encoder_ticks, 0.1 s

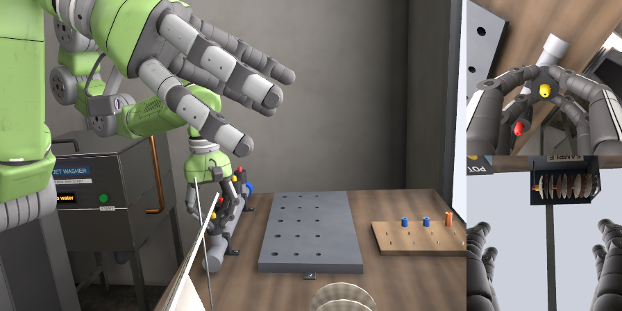R joints 30 -4 59 97 67 -123 -62, 568 -362 367, 82 0 -57, 0 100 0, 126, tips 18 -74 147, 18 74 147, -18 74 147, -18 -74 147. L joints -29 -39 89 53 132 131 -171, 391 27 78, 0 0 -100, -88 -47 0, 9, tips 19 12 145, 18 -13 145, -18 -10 145, -18 12 145. Torso joints 715. Base. Camera 612 -675 409, -22 94 -26, 97 20 -10
2392,1998,2716,3149,2813,650,1345,126,18,-74,147,18,74,147,-18,74,147,-18,-74,147,1718,1609,3065,2656,3548,3543,103,9,19,12,145,18,-13,145,-18,-10,145,-18,12,145,715,0,0,2048

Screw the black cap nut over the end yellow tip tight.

2393,1999,2715,3148,2813,650,1344,126,18,-74,147,18,74,147,-18,74,147,-18,-74,147,1718,1611,3067,2654,3546,3547,101,11,19,13,145,18,-14,145,-18,-11,145,-18,13,145,715,0,0,2048
